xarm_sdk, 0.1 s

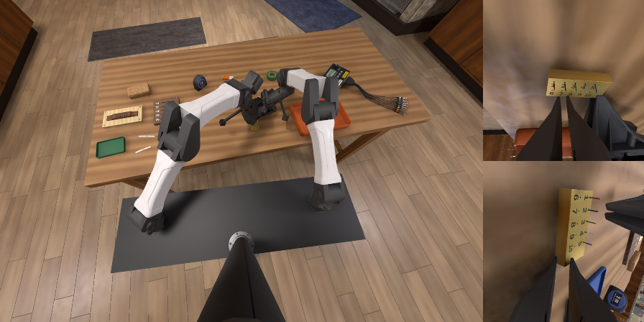R 515 -149 17, -2 77 -63, 2 63 77, 15. L 455 -109 47, 14 -49 -86, 96 26 0, 7. Camera 10 -7 681, 38 -4 -93, -12 -99 0
right.set_servo_cartesian([515.0, -148.7, 16.6, 129.2, -1.7, -179.6])
right.set_gripper_position(170)
left.set_servo_cartesian([454.5, -109.2, 47.1, 179.8, 30.4, 105.2])
left.set_gripper_position(77)

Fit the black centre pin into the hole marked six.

right.set_servo_cartesian([514.9, -148.8, 16.7, 129.2, -1.6, -179.6])
right.set_gripper_position(158)
left.set_servo_cartesian([454.3, -109.0, 45.9, 179.9, 30.3, 105.2])
